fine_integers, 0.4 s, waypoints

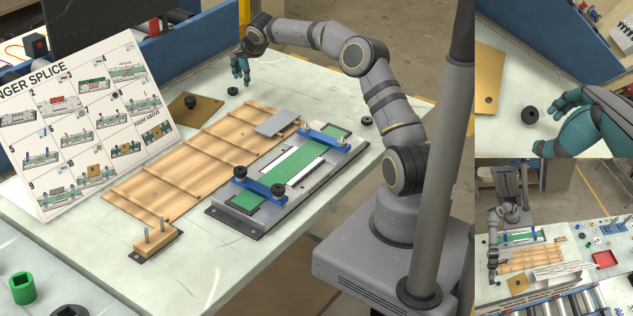R 659 -175 50, -1 0 -100, 89 -45 -1, 40, tips 12 13 104, 20 65 105, 6 65 105. Base. Camera -397 1078 953, 53 -62 -58, -77 -64 -2
65868,-17507,5017,-26656,-16500,204,3961,1245,1309,10406,1967,6536,10500,554,6524,10483,0,0,0

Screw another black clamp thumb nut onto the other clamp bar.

67532,-17942,3617,-24905,-19126,1,3974,1254,1284,10406,1968,6554,10502,553,6533,10481,15,-56,-1
